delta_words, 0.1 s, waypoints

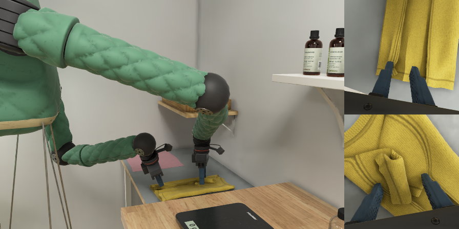R 137 534 1286, 3 99 -9, -19 -9 -98, 64. L -51 503 1197, 26 87 42, 30 35 -89, 28. Base. Camera 1360, 0 18 98, 100 0 0

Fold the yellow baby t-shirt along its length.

R left 2 near 14 tipaway 0 L right 0 tipaway 0 B500500500
